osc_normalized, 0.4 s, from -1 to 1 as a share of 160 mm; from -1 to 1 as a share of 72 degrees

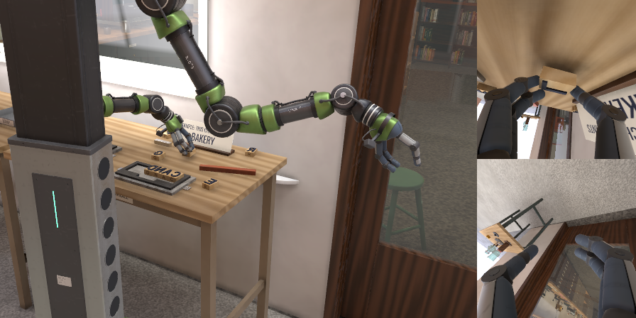R 93 -913 265, 4 -57 -82, 54 71 -46, 57, tips 0 -38 146, 12 37 146, -12 36 147. L 537 -132 40, -7 -60 -80, 100 1 -9, 41, tips 0 30 145, 12 -32 147, -12 -25 146. Base. Camera -1246 -790 795, 89 23 -39, 26 -97 3

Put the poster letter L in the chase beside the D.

[0.000, 0.000, 0.000, 0.000, 0.000, 0.000, 0.10, 0.000, 0.000, 0.000, 0.000, 0.000, 0.000, 0.000, 0.000, 0.000, -0.553, 0.290, 0.157, 0.004, 0.000, -0.041, 0.58, 0.000, 0.000, 0.000, 0.000, 0.000, 0.000, 0.000, 0.000, 0.000, 0.000, 0.000, 0.000]
